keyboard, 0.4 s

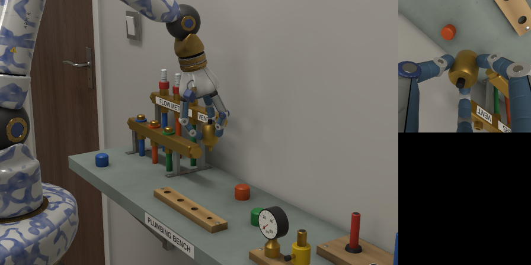R 24 379 1326, 23 97 7, -73 12 68, 33, tips 0 -24 146, 22 13 146, -21 12 146. Base. Camera 541, 0 28 96, 100 0 0

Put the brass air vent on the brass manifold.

> d2 r43 w82 q7 j1 x15
